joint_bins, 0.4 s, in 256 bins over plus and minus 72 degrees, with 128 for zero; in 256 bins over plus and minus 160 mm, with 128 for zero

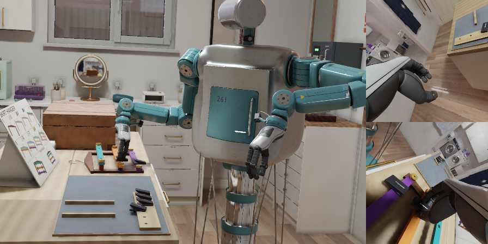R joints -32 17 56 111 76 -88 -90, 183 -481 49, 17 -12 -98, 66 75 2, 19, tips 14 28 124, 24 62 125, 6 63 125. L joints 84 71 -99 132 39 -65 74, 420 273 172, 0 1 -100, -100 0 0, 34, tips 15 -22 124, 23 -72 125, 7 -72 125. Torso joints 414. Base. Camera 1704 910 530, -81 -57 -15, -58 81 5

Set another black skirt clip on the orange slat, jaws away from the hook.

128 128 128 128 128 128 128 67 128 121 129 128 134 129 128 133 129 128 128 128 128 128 128 128 91 128 128 128 128 128 128 128 128 128 128 128 128 128
